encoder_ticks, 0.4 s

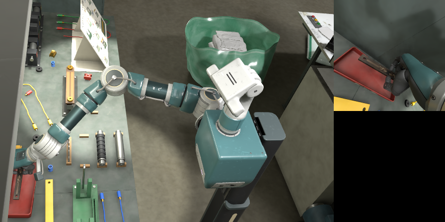R joints 94 20 -126 66 -116 46 -111, 721 -123 85, 0 -16 -99, 100 -6 1, 7, tips 18 31 107, 18 62 108, 7 45 64, -10 42 57, -22 41 52. Torso joints 744. Base. Camera 540 754 1389, -24 -66 -72, -97 15 18
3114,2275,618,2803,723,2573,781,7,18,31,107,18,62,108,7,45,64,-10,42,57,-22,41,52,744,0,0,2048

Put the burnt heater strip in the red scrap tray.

3043,2299,659,2768,669,2536,767,0,18,33,105,18,57,105,7,45,64,-10,42,57,-21,40,53,743,0,0,2048
